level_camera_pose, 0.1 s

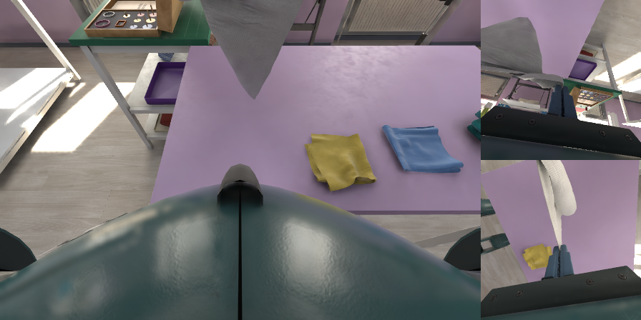R 104 127 446, -7 100 2, 1 -2 100, 2. L -119 116 452, 0 82 57, -100 0 0, 2. Base. Head 0 57. Camera 1249, 0 84 54, 100 0 0
R526532362493600502501498600002 L470529363500582557400500500002 B500500500 E500500

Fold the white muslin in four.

R526530363499600501500499600000 L470530364500582557400500500000
